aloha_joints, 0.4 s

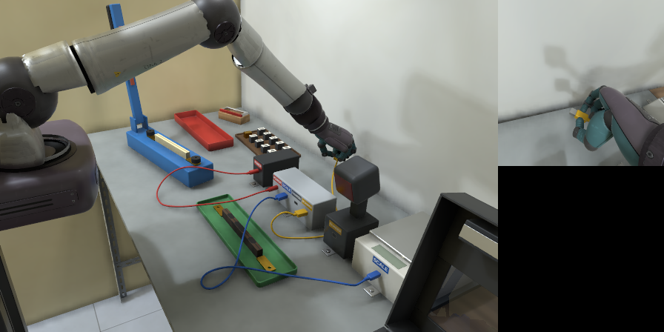R joints 0 74 21 57 100 -29 -71, 802 113 70, 18 25 -95, 80 -60 0, 3, tips 18 35 107, 18 60 108, 6 45 63, -10 43 57, -22 42 52. Torso joints 770. Base. Camera 127 -727 583, 38 80 -46, 90 -43 0
[-0.007, 1.297, 0.370, 0.992, 1.749, -0.504, -1.247, 0.03, 0.018, 0.035, 0.107, 0.018, 0.060, 0.108, 0.006, 0.045, 0.063, -0.010, 0.043, 0.057, -0.022, 0.042, 0.052, 0.770, 0.000, 0.000, 0.000]

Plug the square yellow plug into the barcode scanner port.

[0.000, 1.255, 0.368, 1.038, 1.750, -0.517, -1.225, 0.00, 0.021, 0.060, 0.090, 0.023, 0.038, 0.092, 0.006, 0.045, 0.064, -0.010, 0.042, 0.057, -0.021, 0.041, 0.052, 0.770, 0.000, 0.000, 0.000]
